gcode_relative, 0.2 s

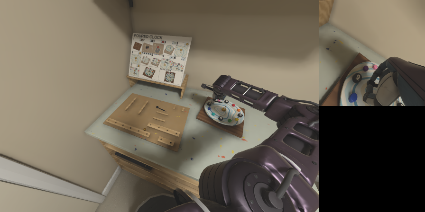R 340 -599 99, 0 0 -100, 27 -96 0, 4, tips 15 27 90, 15 50 91, 5 38 53, -9 35 47, -18 35 42. Base. Head -34 44. Camera 118 -50 531, 60 -40 -69, -56 -83 0

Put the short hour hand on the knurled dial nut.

G91 G1 X-14.9 Y-12.0 Z-1.3 A0.0 B0.0 C-8.8 S0.0
